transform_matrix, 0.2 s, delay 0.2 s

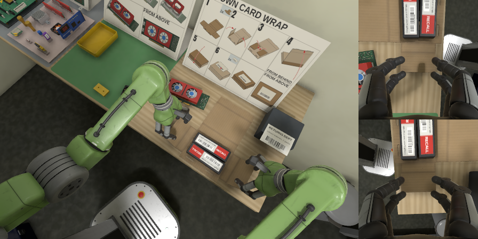R 531 -115 63, -7 29 -96, 97 25 0, 56, tips 18 -36 147, 18 36 146, -18 36 147, -18 -36 147. L 459 164 62, 7 -28 -96, -97 -25 0, 55, tips 18 35 146, 18 -36 146, -18 -36 147, -18 37 147. Base. Camera 318 0 717, 24 25 -94, 76 -65 2
right matrix: -0.234 0.969 -0.073 0.531 0.927 0.245 0.285 -0.115 0.294 0.000 -0.956 0.063; gripper: 0.056; thumb: 0.018 -0.036 0.147; index: 0.018 0.036 0.146; middle: -0.018 0.036 0.147; ring: -0.018 -0.036 0.147
left matrix: 0.238 -0.969 0.069 0.459 -0.926 -0.248 -0.283 0.164 0.292 0.003 -0.956 0.062; gripper: 0.055; thumb: 0.018 0.035 0.146; index: 0.018 -0.036 0.146; middle: -0.018 -0.036 0.147; ring: -0.018 0.037 0.147
base: 0.000 0.000 0.000

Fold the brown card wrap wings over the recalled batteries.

right matrix: -0.205 0.969 -0.138 0.535 0.803 0.247 0.542 -0.134 0.559 0.000 -0.829 0.031; index: 0.018 0.035 0.146; middle: -0.018 0.036 0.146
left matrix: 0.207 -0.969 0.134 0.454 -0.801 -0.246 -0.545 0.181 0.561 0.006 -0.828 0.030; ring: -0.018 0.036 0.146
